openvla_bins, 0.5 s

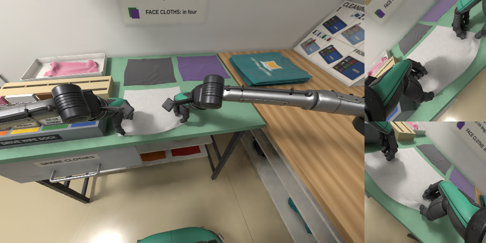R -6 -14 539, -10 64 76, -41 -72 55, 24, tips 16 34 121, 21 71 124, 4 76 124, -13 77 121, -28 78 109. L -197 7 511, 1 63 78, -9 78 -62, 53, tips 14 -11 124, 21 -78 125, 4 -80 126, -13 -77 122, -27 -79 109. Base. Head -10 38. Camera 1218, 4 -64 -76

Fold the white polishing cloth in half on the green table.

127 127 129 128 128 128 103 126 111 132 128 133 129 128 128 129 128 127 128 128 127 128 128 127 129 129 128 128 101 128 127 128 128 131 128 128 132 128 128 131 128 128 131 128 128 128 128 128 128
